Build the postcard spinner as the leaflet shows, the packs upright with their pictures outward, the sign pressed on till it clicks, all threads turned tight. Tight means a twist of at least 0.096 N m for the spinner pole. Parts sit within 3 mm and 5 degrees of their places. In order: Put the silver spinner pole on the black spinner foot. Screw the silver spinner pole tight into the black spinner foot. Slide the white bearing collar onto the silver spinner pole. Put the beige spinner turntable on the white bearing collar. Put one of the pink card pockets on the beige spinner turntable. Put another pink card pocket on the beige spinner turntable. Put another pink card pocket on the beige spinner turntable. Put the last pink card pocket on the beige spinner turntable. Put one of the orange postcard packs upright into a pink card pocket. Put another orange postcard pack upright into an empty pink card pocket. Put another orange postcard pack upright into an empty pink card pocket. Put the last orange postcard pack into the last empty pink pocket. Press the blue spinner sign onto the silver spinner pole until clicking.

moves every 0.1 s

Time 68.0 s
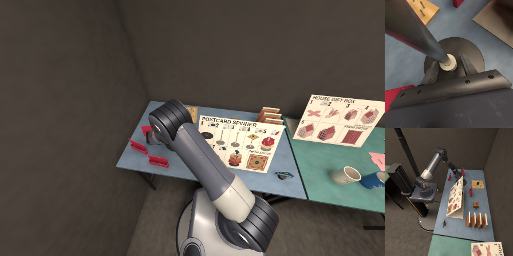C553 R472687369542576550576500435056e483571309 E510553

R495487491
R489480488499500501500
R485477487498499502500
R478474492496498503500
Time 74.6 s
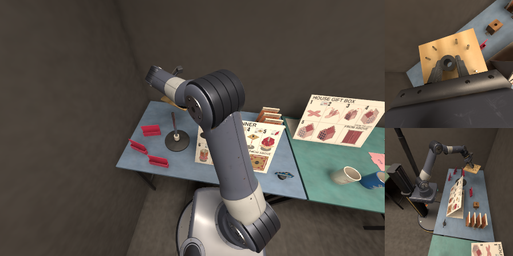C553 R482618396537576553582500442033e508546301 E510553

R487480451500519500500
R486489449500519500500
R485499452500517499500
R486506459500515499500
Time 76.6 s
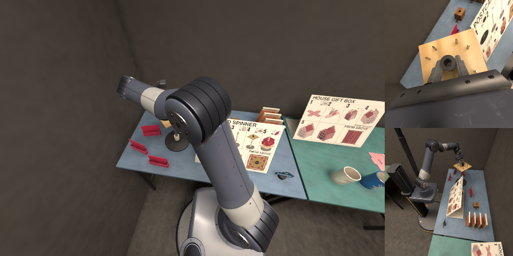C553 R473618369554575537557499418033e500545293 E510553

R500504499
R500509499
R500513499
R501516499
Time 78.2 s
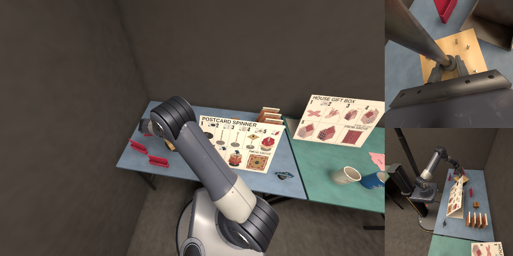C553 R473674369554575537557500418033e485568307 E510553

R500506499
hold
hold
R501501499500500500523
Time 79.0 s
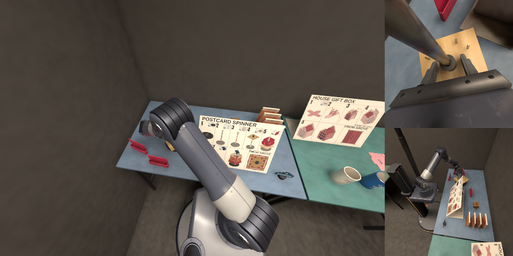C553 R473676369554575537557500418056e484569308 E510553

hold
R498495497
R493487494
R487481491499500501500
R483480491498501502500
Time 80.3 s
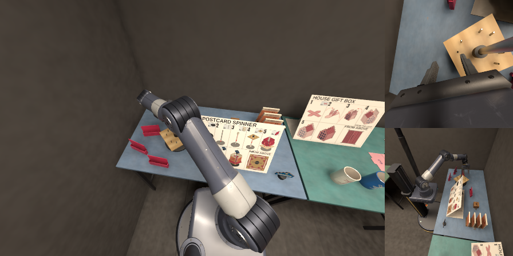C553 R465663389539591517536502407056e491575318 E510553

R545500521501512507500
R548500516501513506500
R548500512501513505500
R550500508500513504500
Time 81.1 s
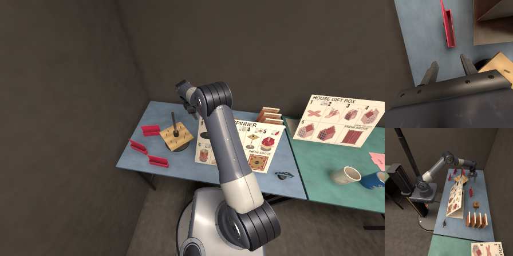C553 R506664398533595503499504400056e514568326 E510553

R534502495497508497500
R525502495497506497500
R514502496498503498500
R506500498499501499500
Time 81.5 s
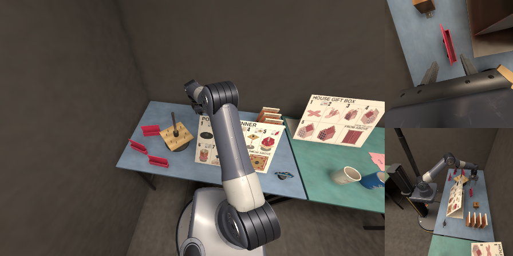C553 R517666397536593496490500401056e519569328 E510553

hold
hold
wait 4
R500499498
hold
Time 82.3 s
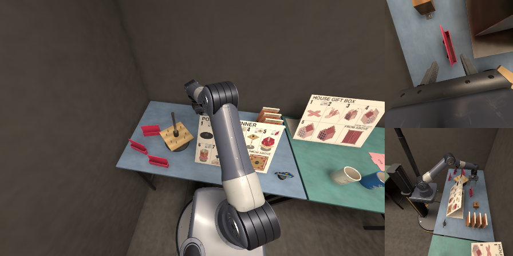C553 R517666397536593496490499401056e519569328 E510553

hold
hold
R505510499500500500466
R509522498
R512529497
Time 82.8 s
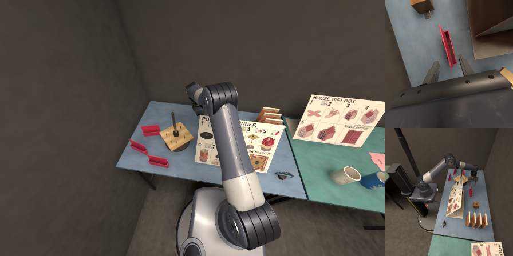C553 R519670397536593496490499401044e519571330 E510553

R512528498
R510524498
R508520498
R505510498
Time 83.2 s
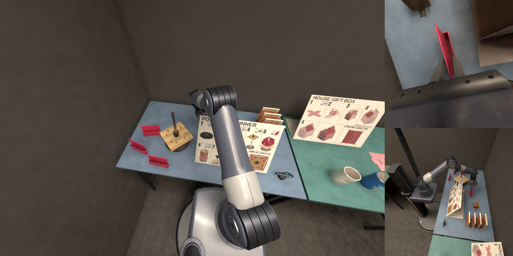C553 R523682396536593496490499401022e520576333 E510553

hold
R501499499
hold
hold
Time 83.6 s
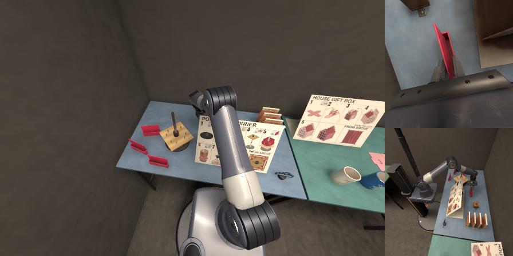C553 R523683396536593496490499401022e520576333 E510553

hold
R501498499500500500478
hold
hold
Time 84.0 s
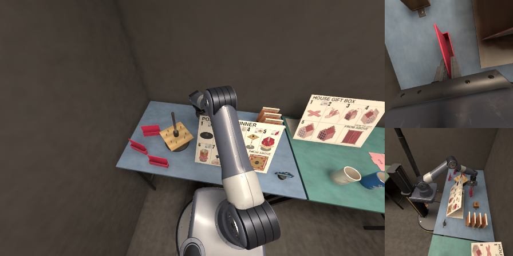C553 R523682396536593495490499401007e521576333 E510553

hold
hold
hold
R499494498501499501500
R497484498501497501500
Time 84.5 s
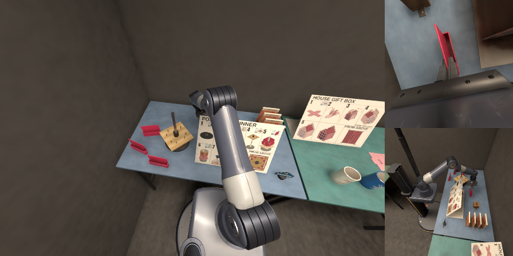C553 R523682396536593496490500400002e521575332 E510553

R490472495500494500500
R481464492500490500500
R474459489500486500500
R473456488500484499500
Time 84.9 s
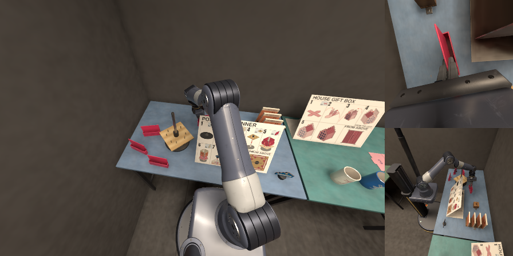C553 R515667393536593502505500400002e518565325 E510553

R474456487500484499500
R474455484500483500500
R476458479500483500500
R476461474500484500500
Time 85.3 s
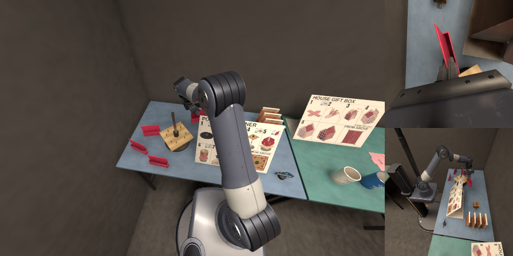C553 R504649387535593511530500404002e515552313 E510553

R475466468500485500500
R474474462500486500500
R472484458500487500500
R471493457499489500500
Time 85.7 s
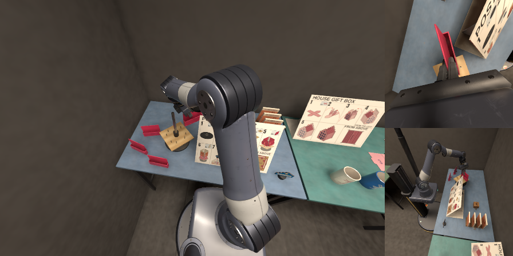C553 R492638371532593519550501413002e514542298 E510553

R472505458499492500500
R473517461500494500500
R478528468500496500500
R485534478
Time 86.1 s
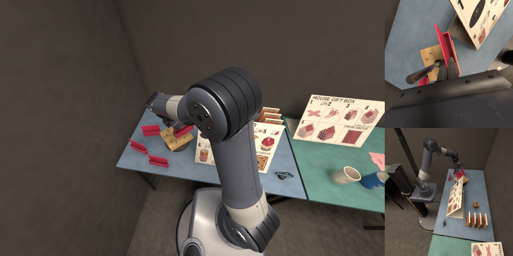C553 R482642357531593522558500418002e509540291 E510553

R492532487
R497524494499501501500
R499515498
R500509499500501500500
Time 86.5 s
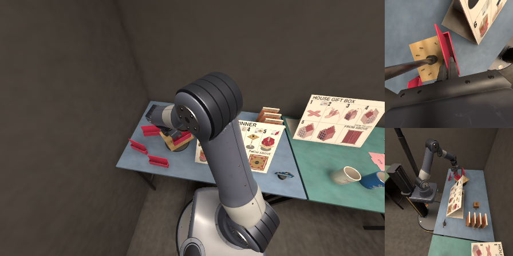C553 R478655352530593521557499418002e504543294 E510553

R501505499
hold
hold
hold
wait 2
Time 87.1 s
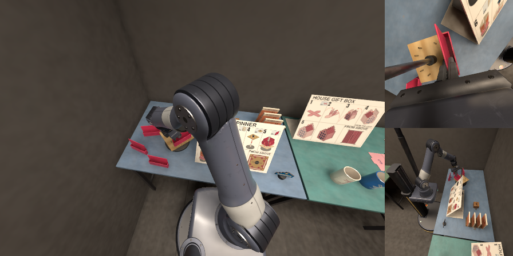C553 R478657352531593521557499418002e504544294 E510553

R499501502
R497504505
R498507504
R500508501
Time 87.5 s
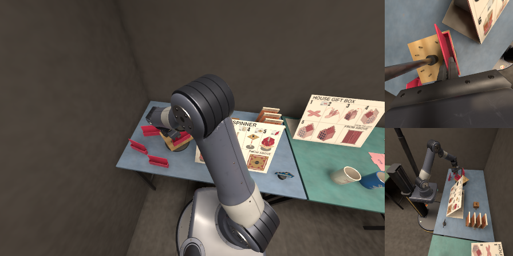C553 R477659353531593520557499418002e502546296 E510553

R501509500
R501511500
R501511499
R501510499
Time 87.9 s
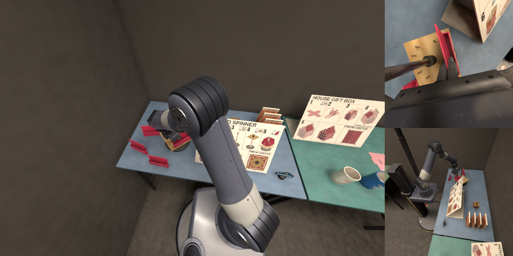C553 R478664353531593521557499418002e501548298 E510553

R500505499
hold
hold
R501500500
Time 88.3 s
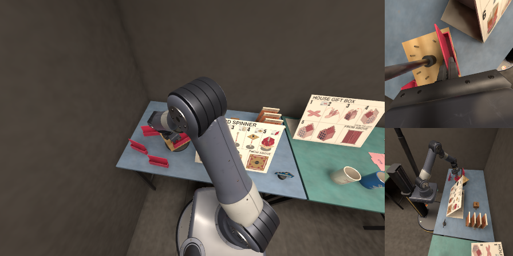C553 R477665353531593521557500418002e500549299 E510553

hold
hold
hold
R501500499500500501520
hold
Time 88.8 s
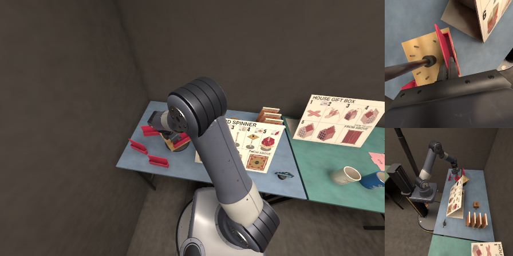C553 R477665353530593521557500418003e500549299 E510553

hold
hold
hold
hold
R499494498
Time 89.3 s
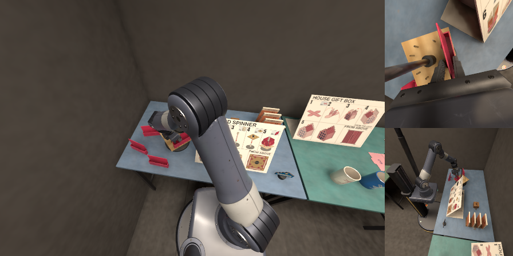C553 R477665353530593521557500418022e500549299 E510553

R496485496
R493476495
R492471494
R493475493501502502500
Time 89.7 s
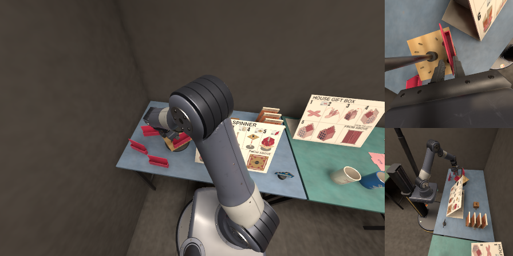C553 R474656351530593521557500418022e502545294 E510553

R494484494501505506500
R495490494501508510500
R495494493500510512500
R494495491500511514500
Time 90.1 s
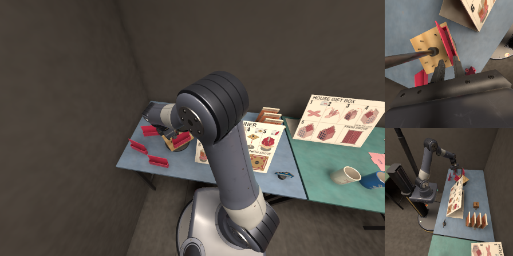C553 R472651349520596519547508412022e506541290 E510553

R493497489500511514500
R493498487500511514500
R492499485499512514500
R491502481499512514500
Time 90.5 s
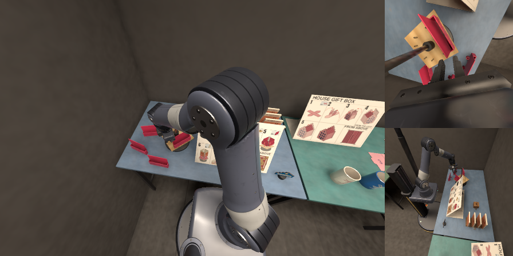C553 R468651344503599517529516406022e511537287 E510553

R489506477499512514500
R488510473498512513500
R487516471497512512500
R487519474496512512500
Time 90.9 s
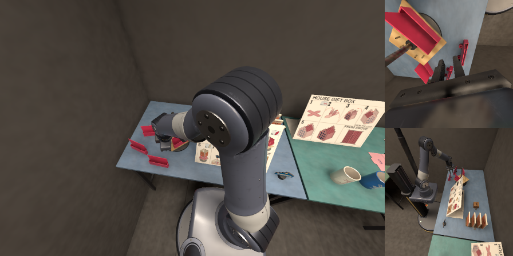C553 R462655333487598516508517402022e512536283 E510553

R489519479494513512500
R491516485493512511500
R493513490493511510500
R495509494494510509500
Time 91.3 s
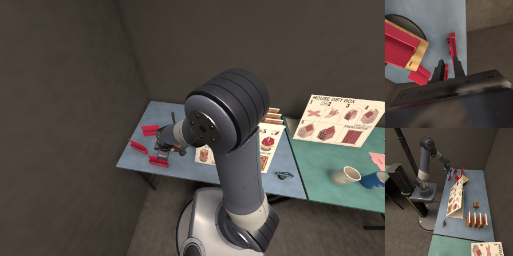C553 R458663326473596510487507401022e510537285 E510553

R496507497495508507500
R498505499496505505500
R499502500498503503500
R500500499499501501500
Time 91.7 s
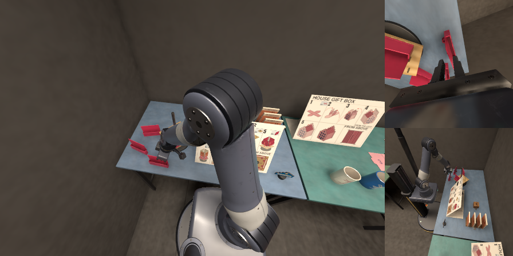C553 R456665325467594508478500402022e509539288 E510553

hold
hold
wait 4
R501500500
R501500501
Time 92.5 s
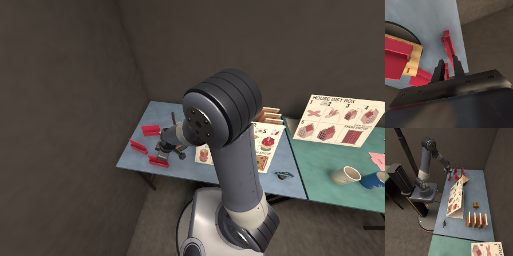C553 R456665325467594507478500402022e509539288 E510553

hold
hold
hold
R497511501
R493523502
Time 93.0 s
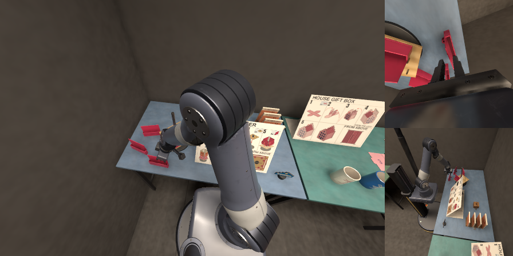C553 R455669326467594507478500402022e507540289 E510553

R491529503
R491528502
R491525502
R493519501
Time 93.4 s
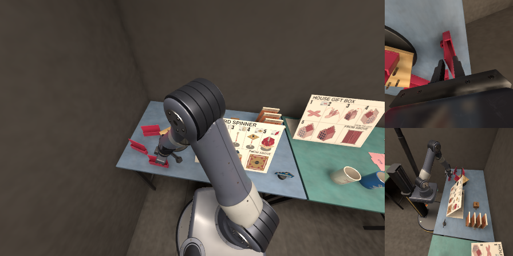C553 R451681327467594507478500402022e499548296 E510553

R497511500
R500503500
hold
hold
R501499499500500500478
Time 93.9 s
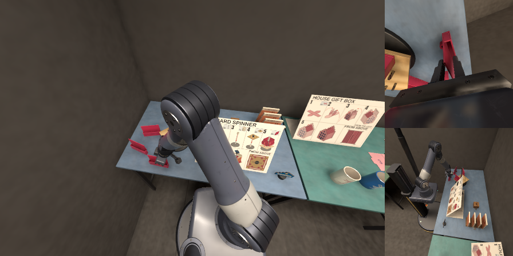C553 R450682327467594507478500402022e497550298 E510553

hold
hold
hold
hold
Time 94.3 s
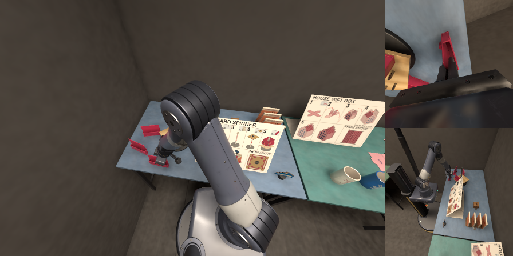C553 R450682327467594507478500402003e497550298 E510553

hold
R501498500
R501491501500502501500
R502482502500504501500
R504476508500508501500
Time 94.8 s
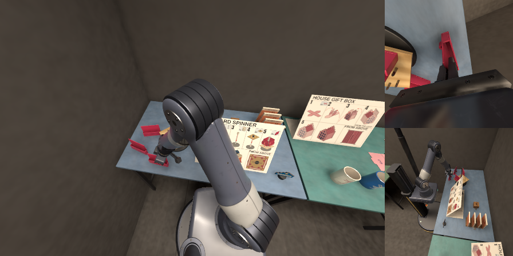C553 R451679327466594508475499403002e499548296 E510553

R506471516500513501500
R507466522500516501500
R507462526500516501500
R507462528500517501500
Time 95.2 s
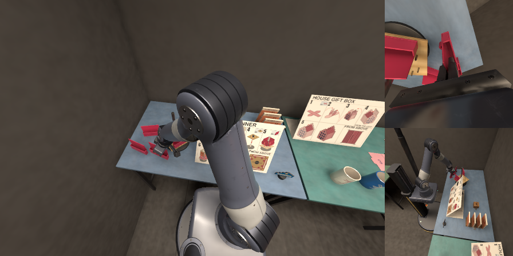C553 R453667335468594514458499409002e507541291 E510553

R507465528501518501500
R507475527501517500500
R509485526500517501500
R509495523500517501500
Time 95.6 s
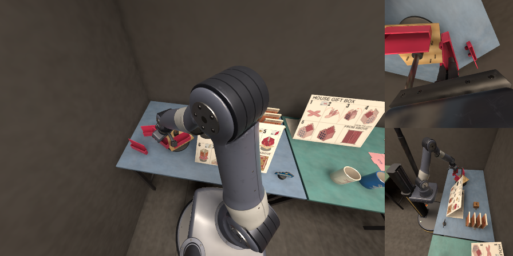C553 R456654348472593523434499425002e512538289 E510553

R510502520501516501500
R507506513501513501500
R505507508501510501500
R503505503501507500500
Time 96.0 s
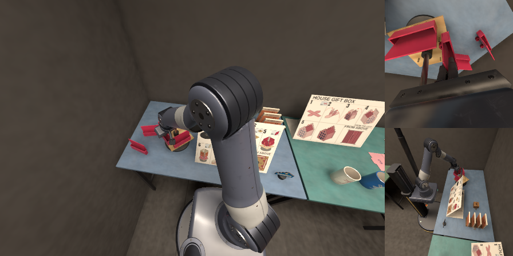C553 R459656355477593529420499440002e511540292 E510553

R502503500500504500500
hold
R501500500
hold
hold
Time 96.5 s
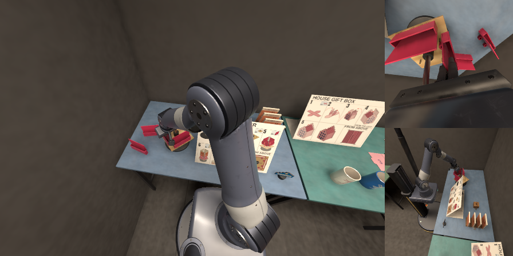C553 R459657355478593530418499443002e510540293 E510553

hold
R503502501
R505505503
R504507502
R502507501
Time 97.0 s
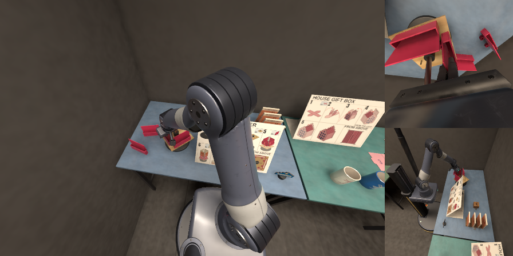C553 R460659356478593530418499443002e510541294 E510553

R501509500
R501511500
R501512500
R501510499
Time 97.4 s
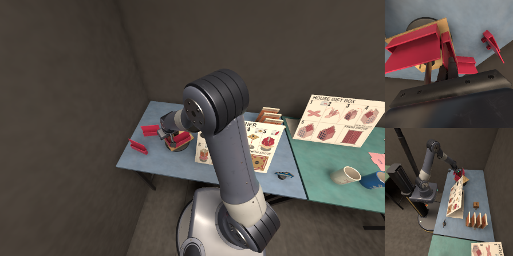C553 R460664356478593530418499443002e508544297 E510553

R501505499
hold
hold
R501500500499500500520
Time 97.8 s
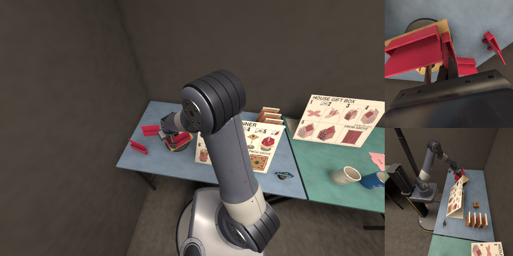C553 R460665356478593530418499443002e507544297 E510553

hold
hold
hold
hold
hold
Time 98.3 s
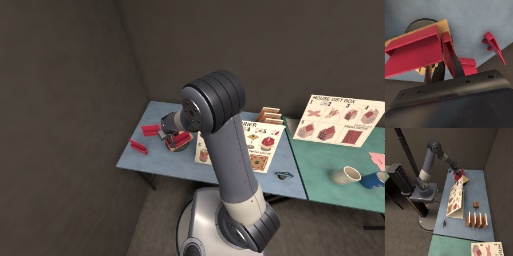C553 R460666356478593529418498443022e507544298 E510553

R502494497
R504485494
R506477492
R507473491
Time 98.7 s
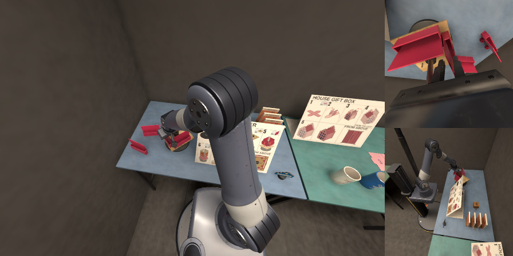C553 R462659354478593529418498443022e510541294 E510553

R501473491500498499500
R489477491500494497500
R474484492499490495500
R460491493499486496500
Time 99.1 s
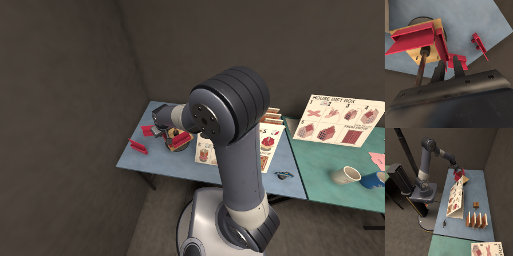C553 R454650351479594526425502434022e511538288 E510553

R453499493499484497500
R451508492500483499500
R453516492500483502500
R457522493500484503500
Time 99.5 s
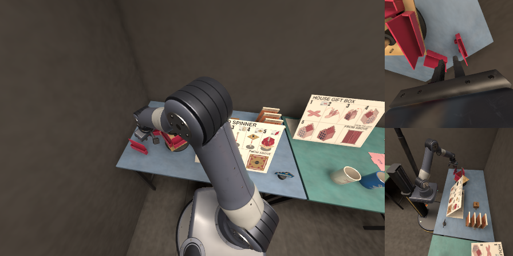C553 R434655347474594520444502417022e500544292 E510553

R463524495501486504500
R471523498501489504500
R481518500500493504500
R489513501500495503500
